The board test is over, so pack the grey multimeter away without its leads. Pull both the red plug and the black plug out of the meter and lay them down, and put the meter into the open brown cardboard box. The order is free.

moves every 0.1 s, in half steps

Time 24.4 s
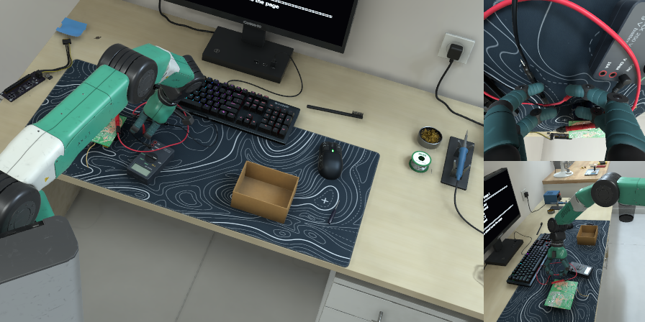C548 R475888619460591514467500406031t519463641i518510631m482523630r482481630e469786558

Rt500525480i500484485m500478487r500519487
Rt499520482i500482486m500478487r500520487
Rt499501500i500514507m500505506r500494506
Rt500494506
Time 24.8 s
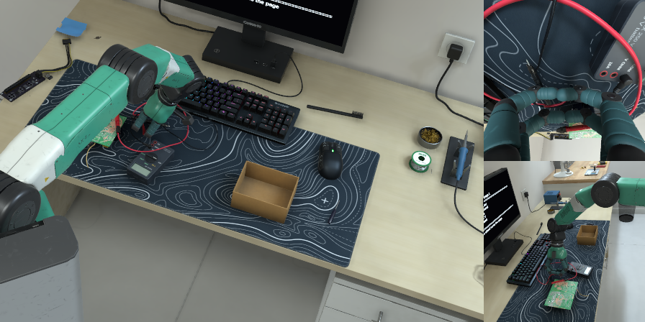C548 R474889619460591514467500406000t518484625i518499620m482507623r482493623e469786558

Rt500489506i500517510m500509508r500491508
Rt500498500i500499499m500495498r500505498
Rt500502500i500501500m500499500r500499500
Rt500506500i500503501m500502501r500497501
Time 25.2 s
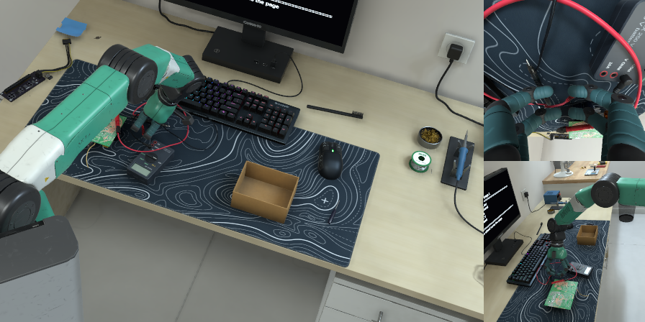C548 R475889619460591514467500406017t518479629i518512628m482512628r482488628e469786558

R501490498t500504501
R500478496500498500500
R502462485499482497500
R503456471499464495500m500501500
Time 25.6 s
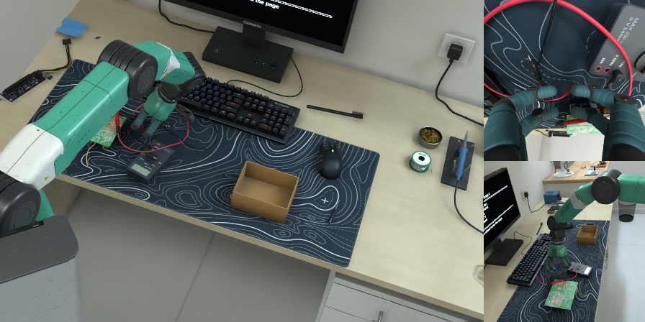C548 R475885617460591512471500404018t518482631i518517630m482516631r482483630e469782558

R502462464499452495500
R503474463499446495500
R503484463500444493500
R502490460501444491500
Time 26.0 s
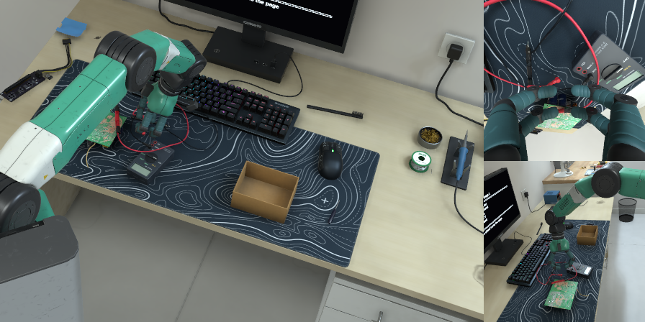C548 R475878609463593497508500400018t518483630i518517630m482517630r482483631e468776558

R502496453501444491500
R501500450501448494500
R501508459499466497500
R501512475
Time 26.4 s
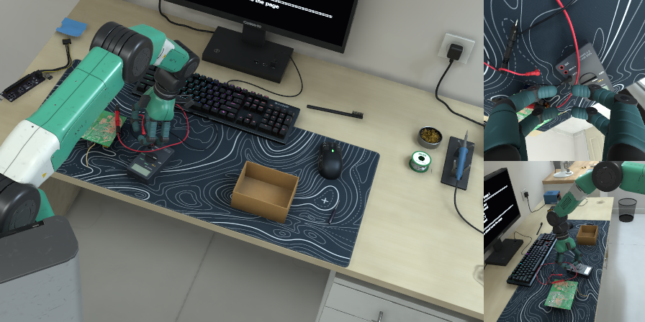C548 R476878599470594487542500409018t518483630i518517630m482517630r482483631e466771557

R503510488
hold
R500500500
hold
hold
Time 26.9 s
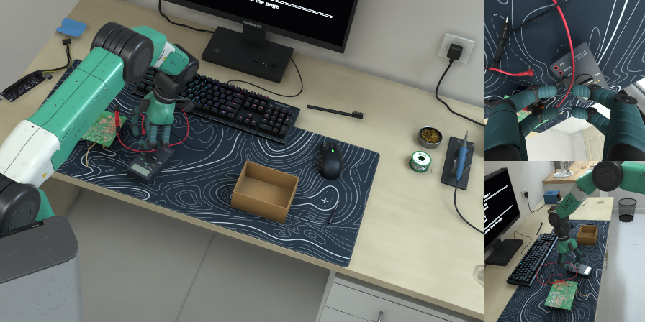C548 R476880598470594486542500409018t518483630i518517630m482517630r482483631e467771557

R500504500t500502499i500498499m500498499r500502499
R500508500t500505498i500493497m500493497r500507497
R499512502500498500500t500502499i500497499m500497499r500503499
R499512502t500505498i500493497m500493497r500507497
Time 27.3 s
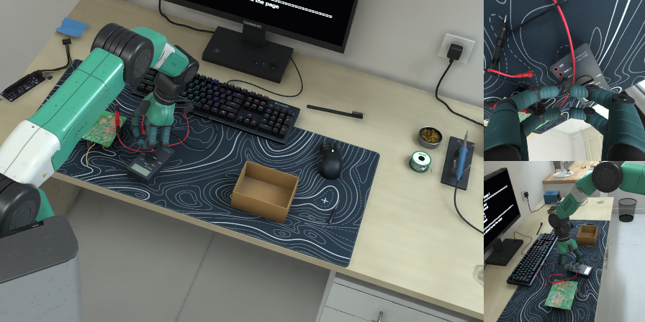C548 R476881598470594486542500409011t518486629i518513629m482513629r482487629e467772558

R499512502501498498500t500499501i500501501m500501501r500499501
R499510502t500499502i500502502m500502502r500498502
R500510500
R500512500
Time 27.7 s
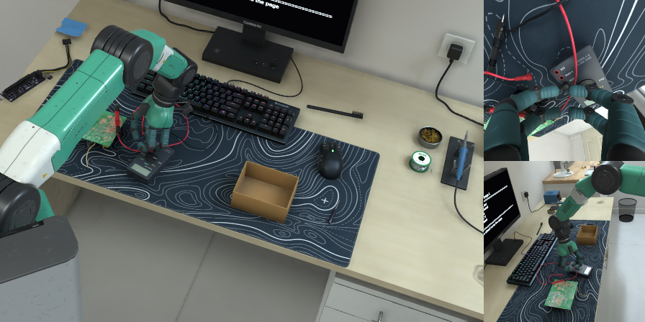C548 R476883598471595486543500410012t518486631i518514630m482514630r482486630e467774558

R500512500
R500512500
R500510500
R500510500
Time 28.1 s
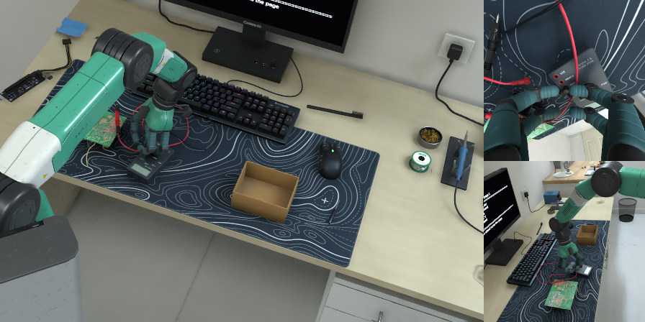C548 R476886598471595486543500410013t518485631i518514630m482514630r482486631e467776558

R500510500
R500500500
hold
Ri500501502
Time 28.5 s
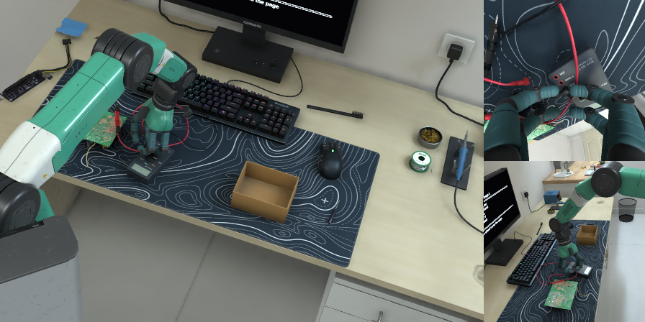C548 R476886598471595486543500410013t518485631i518514630m482514630r482486631e467776558

R500500500i500501501
hold
hold
Rt500505500i500496501m500495500r500505500
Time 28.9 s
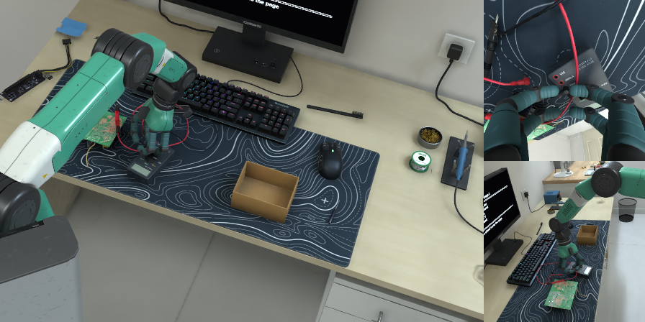C548 R476886598471595486543500410013t518485631i518514630m482514630r482486631e467776558

Ri500495500
Rt500505500m500495500r500505500
Rt500499500i500499500m500495500r500505500
Rt500499499m500495500r500505500
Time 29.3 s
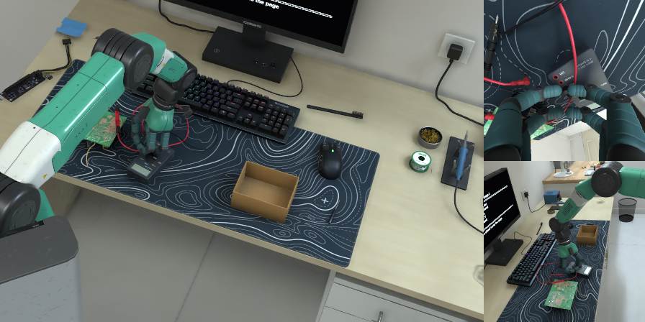C548 R476886598471595486543500410007t518489631i518512631m482508631r482492631e467776558

Rm500495500r500505500
Rm500495500r500505500
Rm500494499r500506499
Rm500496499r500504499
Rt500507497i500489495m500488492r500512492
Rt500514491i500480487m500479483r500521483
